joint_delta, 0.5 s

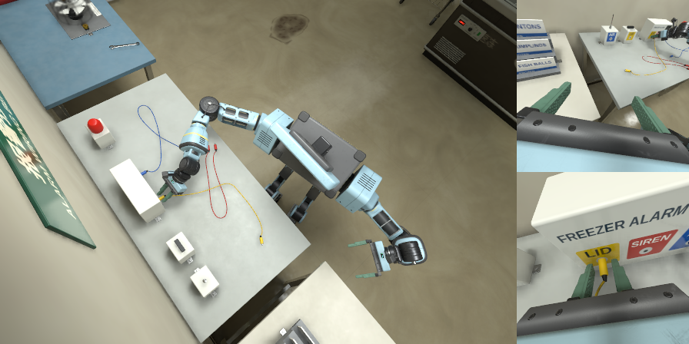R joints -37 112 69 101 -128 52 62, 670 -451 881, 76 -17 -63, -22 -98 0, 32. L joints 39 70 50 124 114 -87 172, 398 383 1055, 60 -60 -53, -70 -71 0, 110. Torso joints 267. Base. Camera 861 48 2186, -41 -16 -90, -61 78 13

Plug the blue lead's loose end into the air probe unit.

R557447507572547535441500 L500500500500500500501500
